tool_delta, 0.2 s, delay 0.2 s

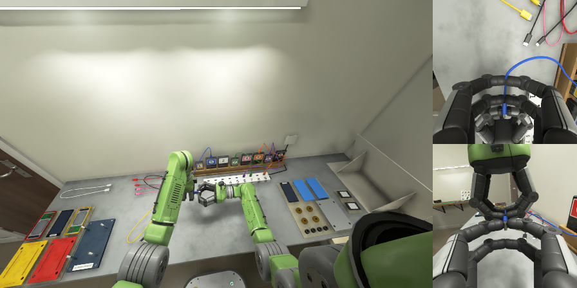R -98 688 346, -100 1 -6, -6 7 100, 3, tips 17 -8 131, 18 11 131, -18 5 129, -18 -5 130. L -135 679 346, 0 100 0, -6 0 100, 0, tips 18 6 129, 18 -4 129, -18 -7 130, -18 7 130. Base. Camera 804, 0 69 72, 100 0 0

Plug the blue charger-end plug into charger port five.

R500499500500500500497t502523480i500465467m500468469r500532468 L500501500500500500519t500511502i500487501m500490500r500510500 B500500500
